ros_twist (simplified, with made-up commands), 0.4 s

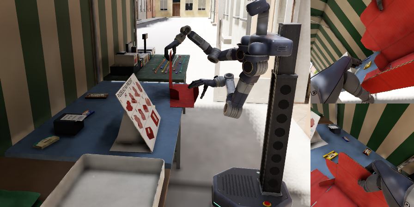R 586 -245 1059, -5 25 -97, 95 30 3, 0, tips 16 42 123, 20 55 125, 5 52 124, -13 48 121, -28 50 109. L 396 -80 874, 63 24 -74, -68 -29 -68, 96, tips 15 13 123, 21 -105 124, 4 -106 125, -13 -107 122, -28 -103 103. Base. Camera 319 1761 1398, 18 -93 -31, -98 -18 -1

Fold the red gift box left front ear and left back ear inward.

right_twist: {linear: {x: 0.000, y: 0.000, z: 0.000}, angular: {x: 0.00, y: 0.00, z: 0.00}}
right_gripper: {position: 0.000}
right_thumb: {thumb_x: -0.003, thumb_y: 0.000, thumb_z: 0.000}
right_index: {index_x: 0.000, index_y: 0.000, index_z: 0.000}
right_middle: {middle_x: 0.000, middle_y: 0.000, middle_z: 0.000}
right_ring: {ring_x: 0.000, ring_y: 0.000, ring_z: 0.000}
right_little: {little_x: 0.000, little_y: 0.000, little_z: 0.000}
left_twist: {linear: {x: 0.110, y: 0.030, z: 0.001}, angular: {x: -0.06, y: 0.08, z: 0.18}}
left_gripper: {position: 0.096}
left_thumb: {thumb_x: 0.000, thumb_y: 0.000, thumb_z: 0.000}
left_index: {index_x: 0.000, index_y: 0.000, index_z: 0.000}
left_middle: {middle_x: 0.000, middle_y: 0.000, middle_z: 0.000}
left_ring: {ring_x: 0.000, ring_y: 0.000, ring_z: 0.000}
left_little: {little_x: 0.000, little_y: 0.000, little_z: 0.000}
cmd_vel: {linear: {x: 0.000, y: 0.000}, angular: {z: 0.000}}
